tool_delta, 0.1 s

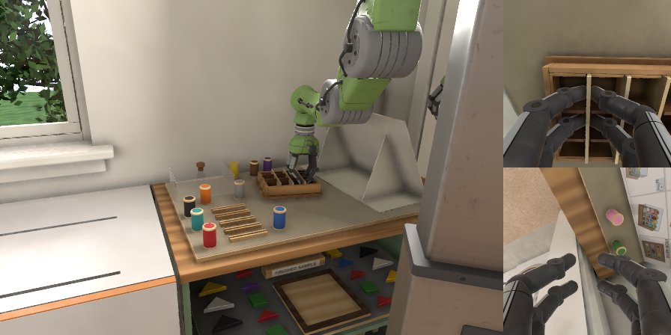R 633 244 1168, -13 96 26, -99 -14 1, 24, tips 18 -20 147, 18 20 147, -18 20 147, -18 -20 147. L 166 438 1066, 0 100 0, -99 0 -16, 0, tips 18 8 145, 18 -6 146, -18 -6 146, -18 8 145. Base. Camera 494, 0 35 94, 100 -1 0

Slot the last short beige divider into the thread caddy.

R500500500500500500499t500500499i500500500m500500500r500500500 L501500501t500502500i500498500m500498500r500501500 B500500500
